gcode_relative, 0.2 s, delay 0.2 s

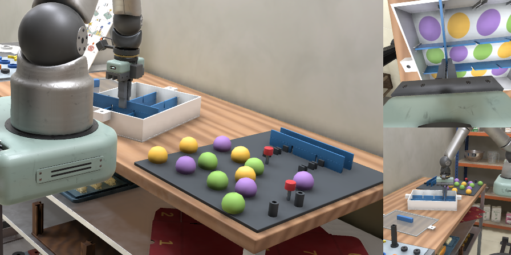R 433 321 64, 0 0 -100, 95 32 0, 3. Base. Camera -456 -892 499, 65 69 -31, 74 -66 8

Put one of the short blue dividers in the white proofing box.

G91 G1 X-0.3 Y-0.3 Z-8.1 A0.0 B0.0 C0.0 S0.2
